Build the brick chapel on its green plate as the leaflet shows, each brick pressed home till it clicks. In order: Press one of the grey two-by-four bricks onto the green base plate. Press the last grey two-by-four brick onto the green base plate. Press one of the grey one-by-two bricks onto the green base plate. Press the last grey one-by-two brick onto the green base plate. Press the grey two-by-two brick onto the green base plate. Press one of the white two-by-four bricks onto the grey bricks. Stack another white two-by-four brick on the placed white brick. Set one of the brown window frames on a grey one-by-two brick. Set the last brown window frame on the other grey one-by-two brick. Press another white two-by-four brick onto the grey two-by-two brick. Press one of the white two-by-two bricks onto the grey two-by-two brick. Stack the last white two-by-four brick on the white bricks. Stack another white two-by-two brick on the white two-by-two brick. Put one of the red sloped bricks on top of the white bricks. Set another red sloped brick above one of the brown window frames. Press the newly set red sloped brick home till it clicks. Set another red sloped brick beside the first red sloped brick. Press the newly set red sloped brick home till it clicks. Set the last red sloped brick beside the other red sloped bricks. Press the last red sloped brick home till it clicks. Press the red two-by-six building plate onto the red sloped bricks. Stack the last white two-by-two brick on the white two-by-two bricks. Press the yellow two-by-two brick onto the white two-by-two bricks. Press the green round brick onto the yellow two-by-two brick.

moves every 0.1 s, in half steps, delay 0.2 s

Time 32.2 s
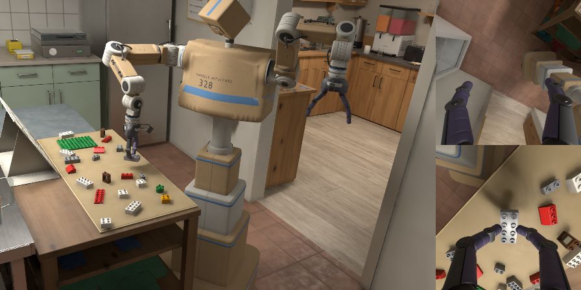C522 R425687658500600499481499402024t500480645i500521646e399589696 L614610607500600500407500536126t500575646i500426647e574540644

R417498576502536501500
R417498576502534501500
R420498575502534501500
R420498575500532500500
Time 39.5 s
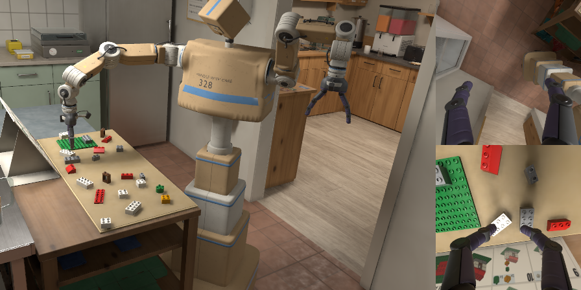C522 R359685668500600500539500408042t500471646i500530647e392593707 L613610607500600500407500536126t500575646i500426647e574540644

hold
R503498504
hold
R504496505
hold
R503496504
B499500505
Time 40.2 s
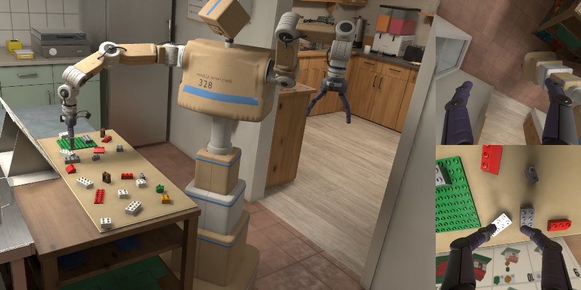C522 R359685669500600500539500408042t500471646i500530647e392593708 L613610607500600500407500536126t500575646i500426647e574540644

B497498518
B495496530
B494496532
B496498522
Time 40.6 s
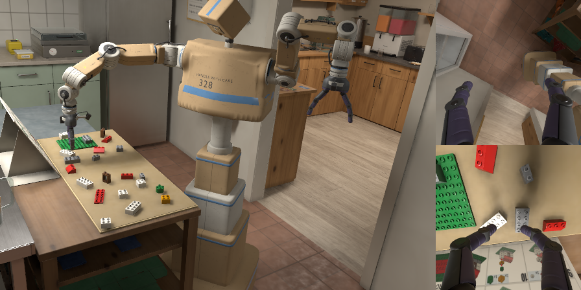C522 R360685664500600500542500409042t500471646i500530647e392593706 L617610611500600500406500533126t500575646i500426647e575540645

hold
hold
hold
hold
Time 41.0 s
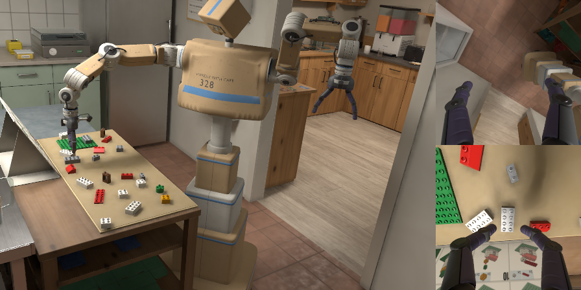C522 R363685658500600500546500411042t500471646i500530647e393593699 L622610618500600500404500528126t500575646i500426647e580540651

hold
hold
hold
R503498502
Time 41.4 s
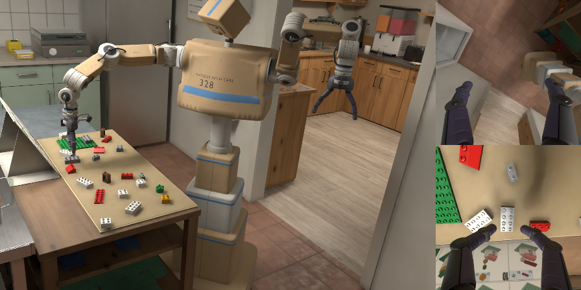C522 R363685657500600500546500411042t500471646i500530647e393593699 L622610617500600500404500528126t500575646i500426647e580540651

R502512501500502500500
R500526500
R500536500
R501536503
R502530504
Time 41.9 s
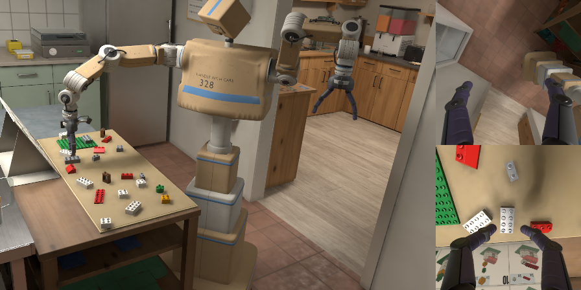C522 R363688657500600500546500411042t500471646i500530647e394595698 L622610617500600500404500528126t500575646i500426647e580540650

R503522502
R503512502
R503504502
R503500502
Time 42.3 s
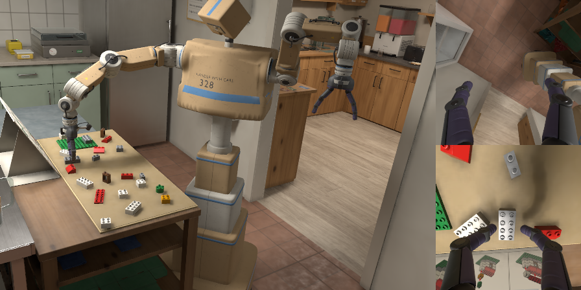C522 R363695657500600500546500411042t500471646i500530647e396601696 L622610617500600500404500528126t500575646i500426647e580540650

hold
hold
hold
hold
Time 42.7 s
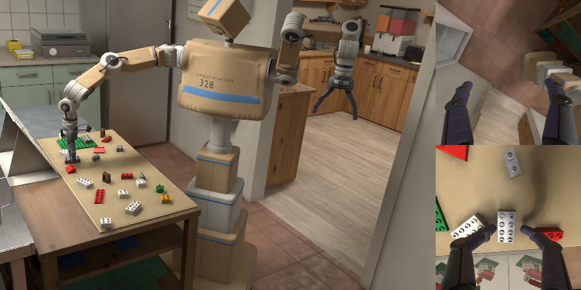C522 R363696657500600500546500411042t500471646i500530647e396602695 L622610617500600500404500528126t500575646i500426647e580540650

hold
R503494507
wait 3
R502500504t500504501i500494500
R503504502
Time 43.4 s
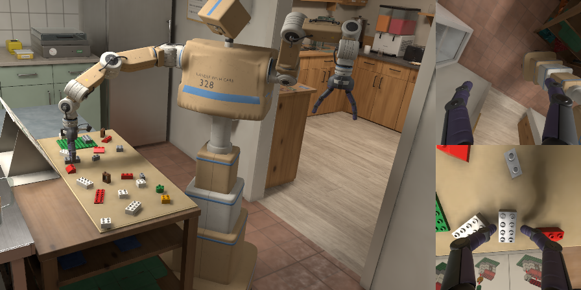C522 R362696657500600500546500411042t500471646i500530647e396601696 L622610617500600500404500528126t500575646i500426647e580540650

R503502502t500505500
Rt500506500i500494500
Rt500506500i500494500
Rt500506500i500494500
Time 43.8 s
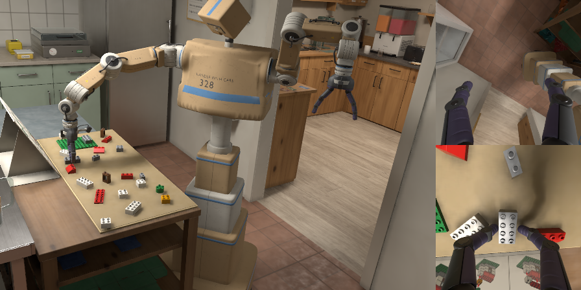C522 R362697657500600500546500411033t500475646i500524647e396602695 L622610617500600500404500528126t500575646i500426647e580540650

Rt500507498i500490497
Rt500519492i500472488
Rt500530484i500458475
R502494504t500532482i500455471
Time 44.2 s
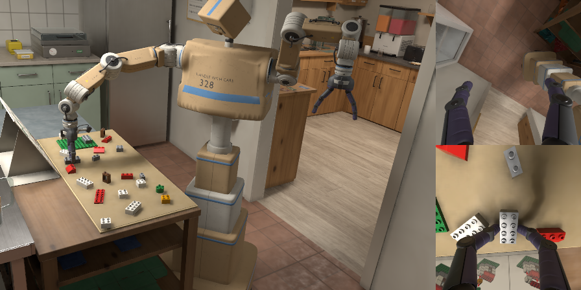C522 R362697657500600500546500411027t500478647i500522647e396602695 L622610617500600500404500528126t500575646i500426647e580540650

R502482504t500532483i500453471
R503466507500504500500
R502456520500524500500
R497454538500546500500
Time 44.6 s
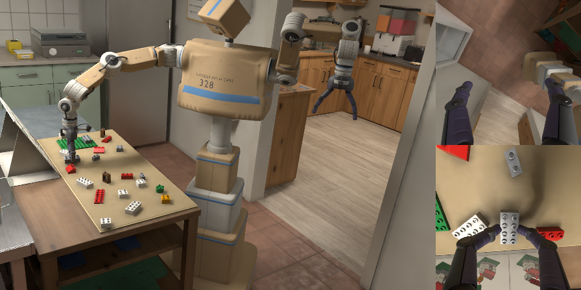C522 R362695657500600500545500411024t500481645i500521647e396601696 L622610617500600500404500528126t500575646i500426647e580540650

R494462551500566500500
R492472554500576500500
R492478554500582500500
R493482552500582500500
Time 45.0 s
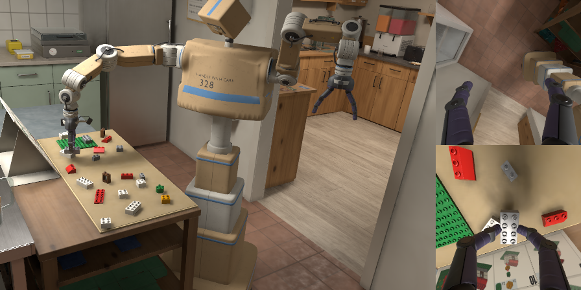C522 R361687664500600500511500401024t500481645i500521647e390595705 L622610617500600500404500528126t500575646i500426647e580540650

R494484551501582498500
R493486552501578498500
R492488550500570500500
R493494545500558500500
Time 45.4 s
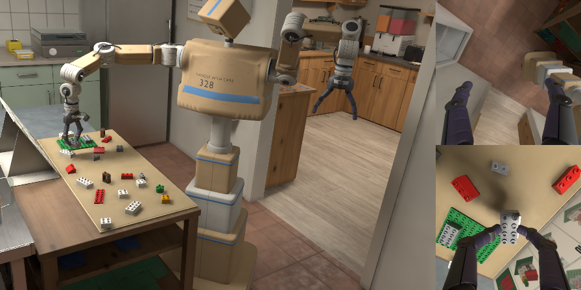C522 R359684675500600500454500411024t500481645i500521647e385595716 L622610617500600500404500528126t500575646i500426647e580540650

R495502537500542500500
R499508528500530500500
R501504513500516500500
hold
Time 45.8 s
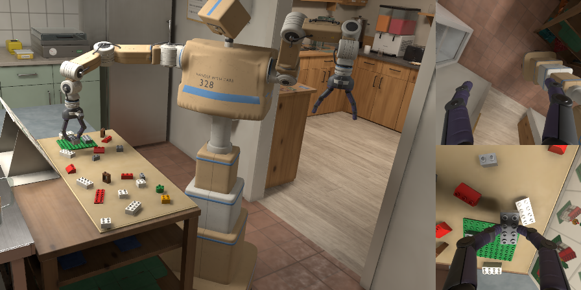C522 R357685683500600500425500434024t500481645i500521647e383596725 L622610617500600500404500528126t500575646i500426647e580540650

hold
hold
hold
B498497495
B495491482
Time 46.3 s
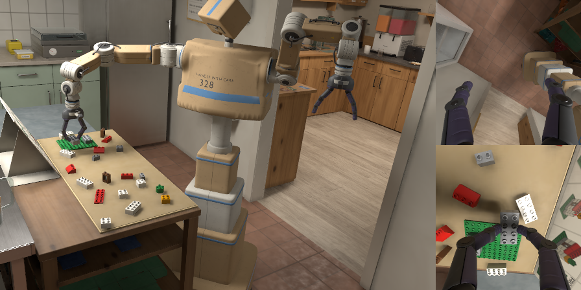C522 R357685684500600500422500438024t500481645i500521647e382596727 L622610617500600500404500528126t500575646i500426647e580540650

B491485469
B489483466
B492487476
hold
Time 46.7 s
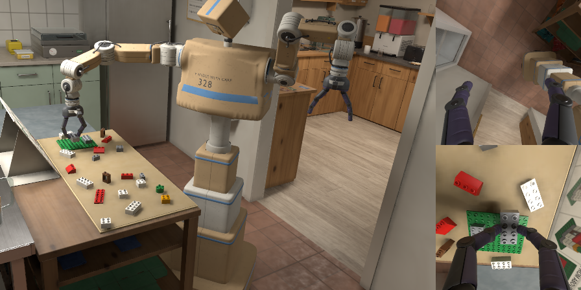C522 R353685694500600500419500441024t500481645i500521647e380596736 L615610615500600500405500532126t500575646i500426647e574540651

hold
hold
hold
hold
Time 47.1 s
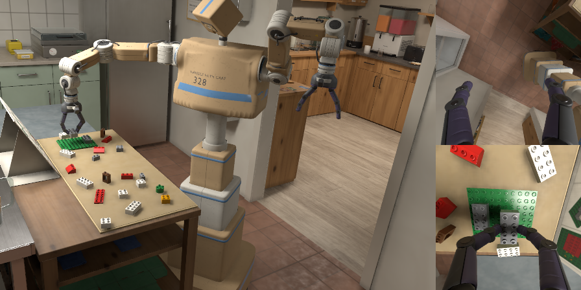C522 R348685705500600500417500445024t500481645i500521647e378596745 L607610615500600500407500536126t500575646i500426647e569540651

hold
hold
hold
R504496500
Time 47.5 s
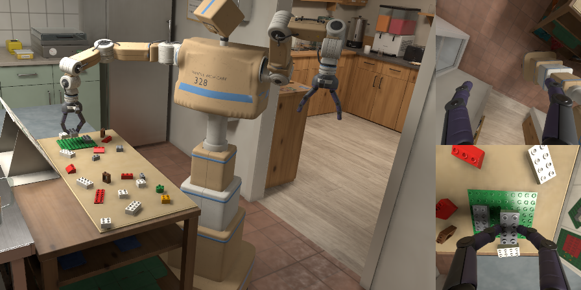C522 R348685705500600500417500445024t500481645i500521647e378596745 L607609615500600500407500536126t500575646i500426647e568540651

Rt500530484i500453470
R504498502
R505510503498500504500
R508524502496500507500
